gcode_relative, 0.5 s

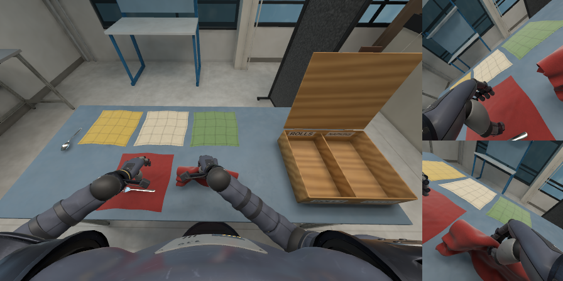R 386 47 110, 2 24 -97, 100 9 4, 0, tips 15 43 122, 21 57 125, 4 55 124, -12 52 122, -27 54 109. L 376 295 113, 10 0 -99, -99 1 -10, 63, tips 15 -8 124, 21 -86 125, 4 -86 125, -12 -86 122, -27 -87 110. Base. Head 0 54. Camera 123 0 715, 58 0 -81, 0 -100 0

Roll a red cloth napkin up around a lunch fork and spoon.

T1 G91 G1 X3.7 Y-0.2 Z6.2 A0.9 B-0.1 C0.0 S0.0
T2 G91 G1 X0.2 Y-0.3 Z0.1 A0.0 B0.0 C0.0 S63.0
